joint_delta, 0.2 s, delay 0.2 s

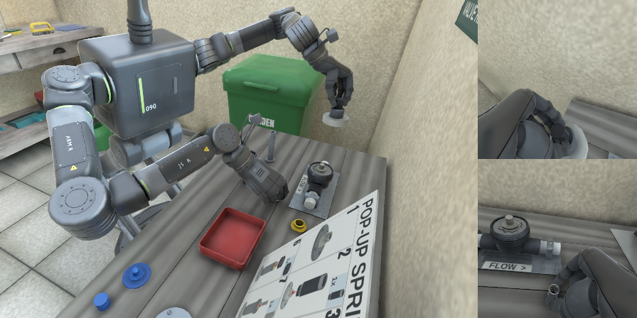R joints 76 26 -76 111 35 -73 95, 513 39 23, 3 45 -89, 100 -6 0, 5, tips 15 34 125, 15 63 126, 7 45 63, -10 43 56, -22 42 51. L joints 135 63 -112 118 67 -88 120, 524 327 196, 34 -19 -92, -50 -87 0, 18, tips 14 -28 124, 21 -61 126, 4 -61 126, -12 -55 122, -28 -56 109. Torso joints 187. Base. Camera 769 -434 511, -52 63 -58, 76 65 2

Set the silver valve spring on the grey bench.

R508505506499521510476507t500494500i500505500m500500502r500499502l500499501 L500500500500500500500485t501485496i499511496m500505498r500499500
